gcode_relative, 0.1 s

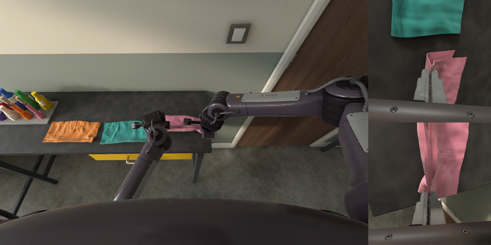R 512 -98 904, 37 0 -93, 93 1 37, 2. L 512 104 905, 38 0 -93, 93 1 38, 2. Base. Head 0 57. Camera 125 -1 1569, 54 0 -84, 0 -100 0

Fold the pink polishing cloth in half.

T1 G91 G1 X-5.7 Y0.2 Z-4.7 A0.0 B-1.7 C0.0 S0.0
T2 G91 G1 X-5.4 Y0.7 Z-3.8 A0.0 B-1.6 C0.0 S0.0
